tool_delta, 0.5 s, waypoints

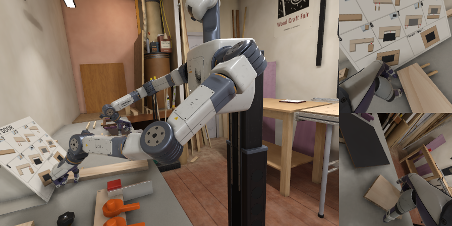R -336 348 1166, 16 98 -8, 48 0 88, 68, tips 15 -10 124, 15 103 125, 6 43 74, -10 40 66, -21 39 59. L -442 371 643, -7 94 33, 98 0 20, 19, tips 15 -23 124, 15 -71 125, 7 -43 74, -10 -40 66, -22 -39 60. Base. Camera 386, -1 18 98, 100 8 0

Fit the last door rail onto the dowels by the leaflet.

R503501522500500500501t500500500i500500500m500500500r500500499l500500500 L500500501500500500499t500499500i500501500m500500500r500500500l501500500 B500500500
